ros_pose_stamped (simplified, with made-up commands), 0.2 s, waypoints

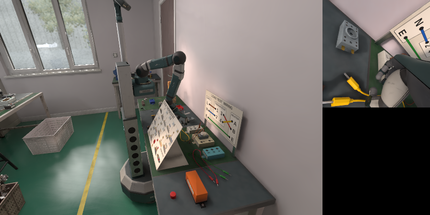R 314 -253 821, -6 -18 -98, 84 -54 4, 12, tips 17 28 107, 18 66 108, 6 44 75. Base. Camera -170 -1275 1491, 26 88 -40, 95 -30 -4
pose: {position: {x: 0.3136, y: -0.2531, z: 0.8214}, orientation: {x: 0.875, y: 0.474, z: -0.070, w: 0.063}}
gripper: {position: 0.0122}
thumb: {thumb_x: 0.0172, thumb_y: 0.0277, thumb_z: 0.1068}
index: {index_x: 0.0177, index_y: 0.0662, index_z: 0.1081}
middle: {middle_x: 0.0065, middle_y: 0.0436, middle_z: 0.0745}
base: {forward: 0.0000, left: 0.0000, turn_left: 0.000}

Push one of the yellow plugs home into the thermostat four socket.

pose: {position: {x: 0.3127, y: -0.2418, z: 0.8141}, orientation: {x: 0.918, y: 0.395, z: -0.004, w: 0.040}}
gripper: {position: 0.0121}
thumb: {thumb_x: 0.0172, thumb_y: 0.0281, thumb_z: 0.1060}
index: {index_x: 0.0177, index_y: 0.0663, index_z: 0.1081}
middle: {middle_x: 0.0065, middle_y: 0.0436, middle_z: 0.0747}
